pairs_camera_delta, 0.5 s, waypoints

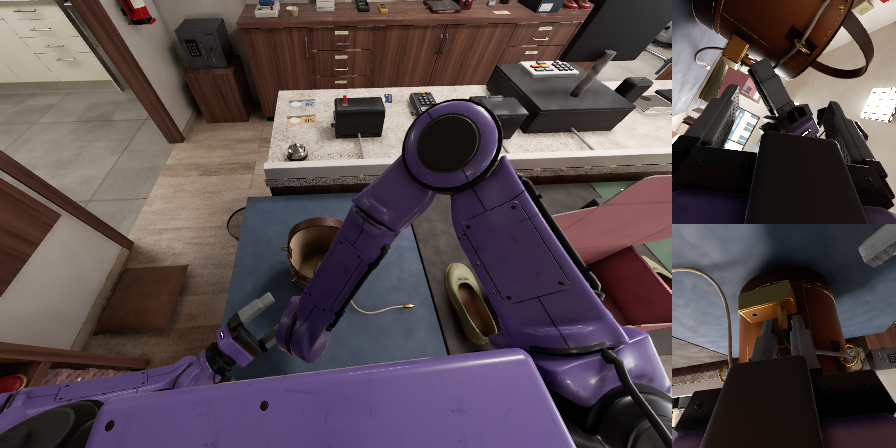R -45 182 593, 3 3 100, -100 -4 3, 18. L -135 206 540, 77 -54 34, -28 -77 -58, 94. Base. Head -6 56. Camera 1530, 0 -56 -83

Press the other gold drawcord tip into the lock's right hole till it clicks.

R: position x=+18 y=+19 z=-29 rotation rx=-20.0 ry=+1.0 rz=+8.8 grip=+7 | L: position x=+0 y=+0 z=+0 grip=+1 | base forward=+0 left=+0 turn_left=+0.0 | head pan=+0.0 tilt=-0.1
